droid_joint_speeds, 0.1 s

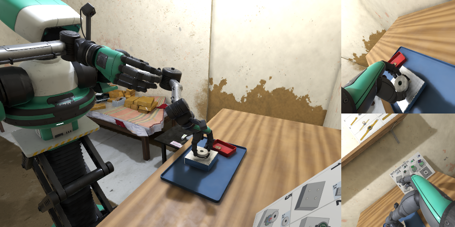R joints 120 27 -84 127 -136 78 -15, 450 116 399, 43 83 -35, 88 -48 -6, 96, tips 15 -12 123, 21 106 124, 4 106 125, -13 107 122, -28 104 102. L joints 72 60 -74 111 45 -109 122, 481 329 55, -1 0 -100, -22 -98 0, 45, tips 15 -16 125, 24 -76 126, 6 -76 126, -10 -40 66, -22 -39 59. Torso joints 224. Base. Camera 851 -250 502, -62 68 -39, 75 66 -3

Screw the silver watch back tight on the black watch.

[0.00, -0.01, 0.00, -0.01, 0.00, 0.00, 0.00, 0.00, 0.000, 0.000, 0.000, 0.000, 0.000, 0.000, 0.000, 0.000, 0.000, 0.000, 0.000, 0.000, 0.000, 0.000, 0.000, 0.11, 0.46, -0.23, 0.44, -0.23, 0.80, -0.94, 0.70, 0.000, -0.051, -0.010, -0.009, 0.021, 0.001, 0.000, 0.028, -0.010, 0.001, 0.001, -0.024, 0.008, -0.001, -0.020, -0.001, 0.000, 0.000, 0.00]
